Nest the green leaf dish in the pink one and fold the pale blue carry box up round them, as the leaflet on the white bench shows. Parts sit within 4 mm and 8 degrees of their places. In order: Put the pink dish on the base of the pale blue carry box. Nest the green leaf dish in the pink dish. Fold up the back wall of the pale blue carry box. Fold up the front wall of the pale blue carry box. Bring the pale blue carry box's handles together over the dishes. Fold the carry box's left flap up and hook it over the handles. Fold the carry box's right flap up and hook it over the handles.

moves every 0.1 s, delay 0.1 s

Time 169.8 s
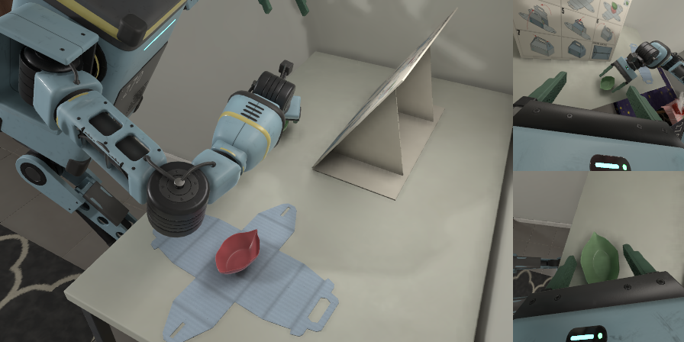C540 R509649480508571570599500489078e465620377 L518597522535554424419476446110e448544617

hold
hold
R500498500
R500488500
R500477500e504486497
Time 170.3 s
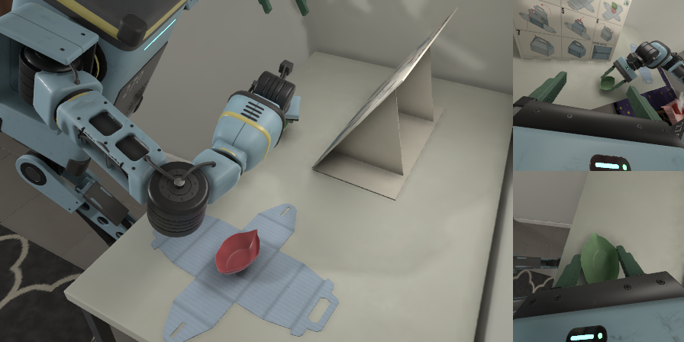C540 R509649480508571570599500489064e465620377 L518597522535554424419476446110e448544617

R499474500
R499476500500500500500
R500484500
hold
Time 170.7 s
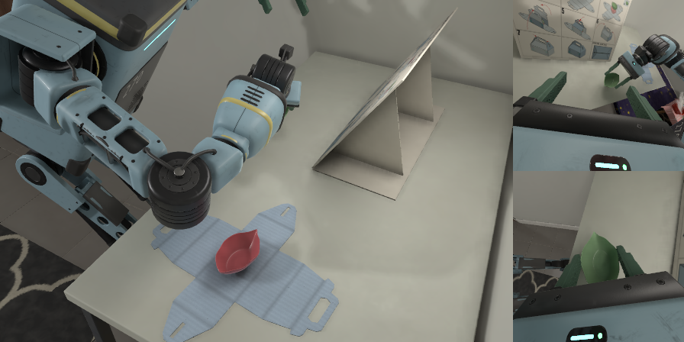C540 R509639480508571570599500489064e467615376 L518597522535554423419476446110e448544617

R500499500
hold
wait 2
B501498495
B503493482
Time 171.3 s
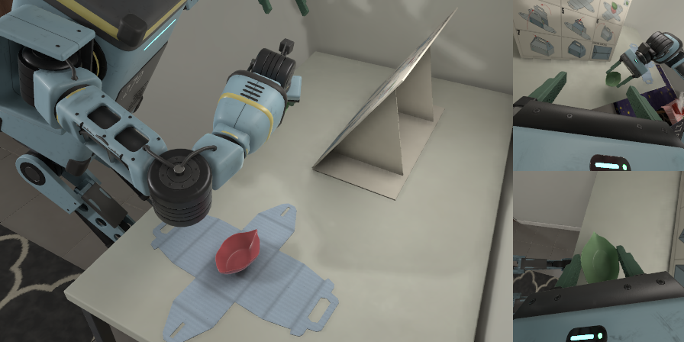C540 R509637480508571570599500489064e467614376 L518597522535554423419476446110e448544617

B506487465
B508481450
B509477440
B510475437
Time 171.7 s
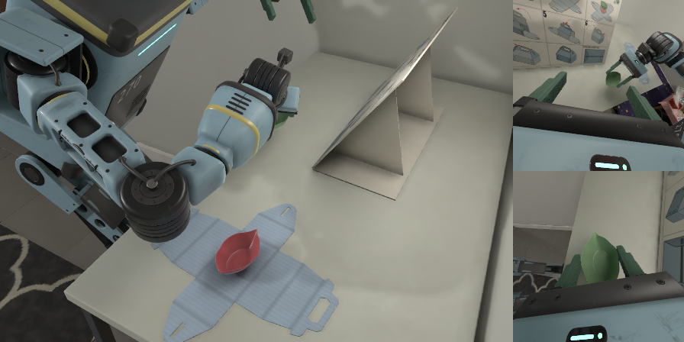C540 R508637465515572568598500479064e457614365 L521597506527554420415476454110e460544606

B509477441
R500500500 B507481451
B505487465
B503494484
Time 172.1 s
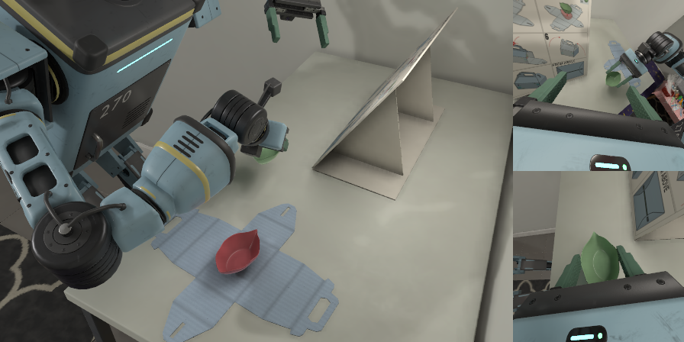C540 R503637438525571566593500464064e434614347 L522597476514554417408476468110e480544584

hold
hold
hold
hold
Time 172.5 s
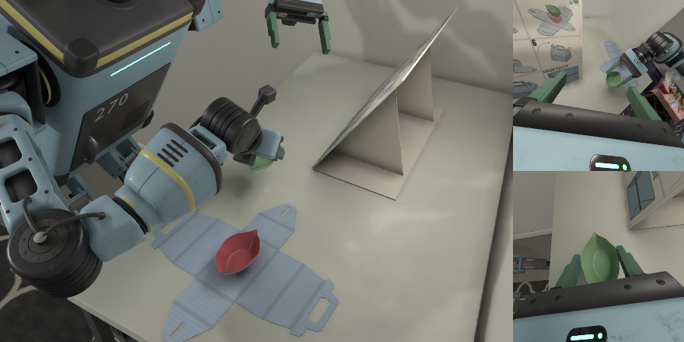C540 R501637431528571564592500460064e430614344 L522597469511554417407476472110e483544580

hold
hold
hold
R498500488500501500500
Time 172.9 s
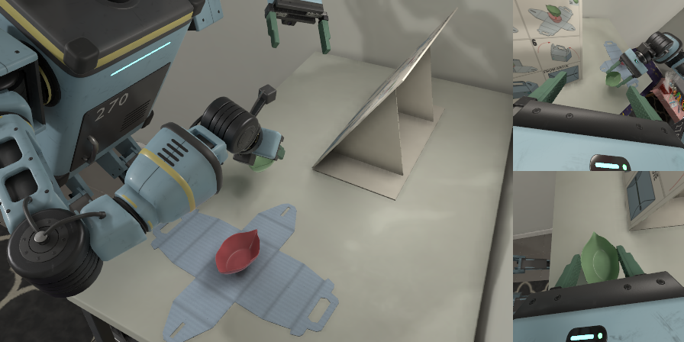C540 R501637431528571564592500460064e431614344 L522597469511554417407476472110e483544580

R495500474500503500500
R492500462500504500500
R491499455500504500500
R491500451500504500500
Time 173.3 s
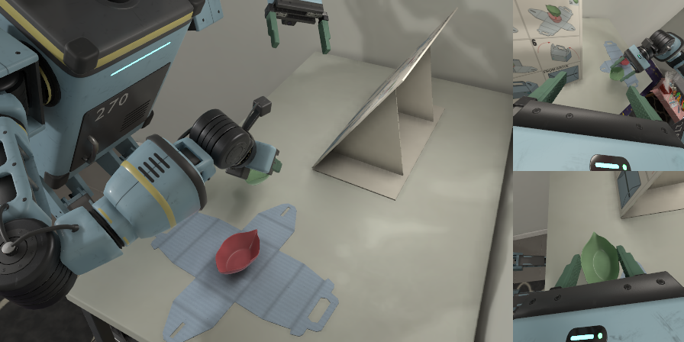C540 R499637418531571563590500456064e423614340 L522597469510554417407476472110e483544580

R490501450500505500500
R489501450500505500500
R489500450500505500500e466493489
R489501451500505500500e468492491
